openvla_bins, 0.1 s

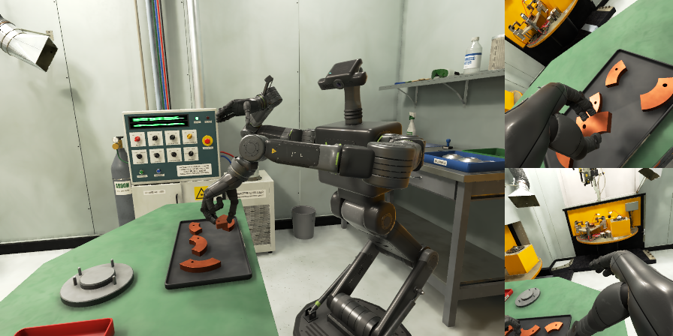R -71 -183 1049, -27 74 -61, -96 -26 11, 96, tips 15 -12 123, 21 106 124, 4 106 125, -13 107 122, -28 104 102. L -84 139 774, 4 98 20, 99 -1 -16, 24, tips 15 -27 124, 24 -67 125, 7 -67 125, -10 -43 56, -22 -42 51. Base. Camera 371, -4 -98 -21

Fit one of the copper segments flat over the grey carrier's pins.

128 128 129 128 128 128 255 128 128 128 128 128 128 128 128 128 128 128 128 128 128 128 128 127 129 128 128 128 25 128 128 128 128 128 128 128 128 128 128 128 128 128 128 128 130 130 127
